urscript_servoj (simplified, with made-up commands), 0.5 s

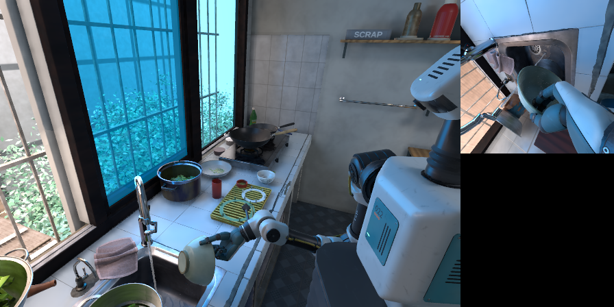R joints -13 9 125 26 -48 158, 476 -212 205, 91 37 21, 22 1 -97, 0, tips 16 41 123, 24 55 124, 6 55 124, -10 43 56, -22 42 51. Torso joints 432. Base. Camera 351 407 819, 6 -91 -41, -100 -7 2
servoj([-0.2216, 0.1561, 2.1757, 0.4548, -0.8389, 2.7567])
rq_move(255)
set_thumb([0.016, 0.041, 0.123])
set_index([0.024, 0.055, 0.124])
set_middle([0.006, 0.055, 0.124])
set_ring([-0.010, 0.043, 0.056])
set_little([-0.022, 0.042, 0.051])
set_torso([0.432])
set_base([0.000, 0.000, 0.0000])

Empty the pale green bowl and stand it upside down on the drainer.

servoj([-0.2224, 0.1561, 2.1761, 0.4566, -0.8343, 2.7557])
set_thumb([0.020, 0.064, 0.111])
set_index([0.022, 0.047, 0.121])
set_middle([0.006, 0.048, 0.121])
set_ring([-0.011, 0.043, 0.056])
set_little([-0.021, 0.041, 0.051])
set_base([0.000, 0.000, -0.0001])
